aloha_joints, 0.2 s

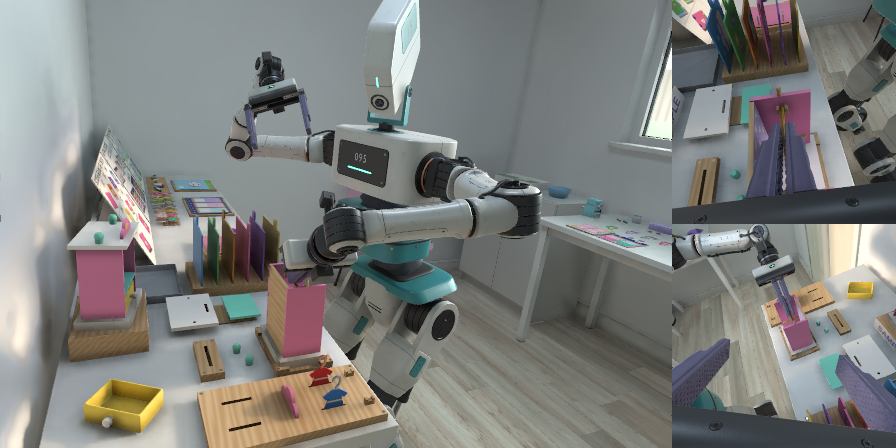R joints 81 43 -24 123 -69 93 39, 344 -81 1179, 23 73 -64, 77 -54 -35, 128. L joints 96 60 -103 87 -36 75 -88, 452 195 929, -17 -75 -64, -98 22 0, 5. Torso joints 296. Base. Camera 920 911 1305, -59 -76 -29, -80 59 9
[1.674, 1.054, -1.801, 1.516, -0.621, 1.304, -1.530, 0.04, 1.414, 0.758, -0.421, 2.142, -1.209, 1.625, 0.688, 1.00, 0.296, 0.000, 0.000, 0.000]

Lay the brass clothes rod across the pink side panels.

[1.667, 1.051, -1.807, 1.517, -0.631, 1.294, -1.531, 0.00, 1.415, 0.756, -0.424, 2.137, -1.211, 1.626, 0.686, 1.00, 0.295, 0.000, 0.000, 0.000]
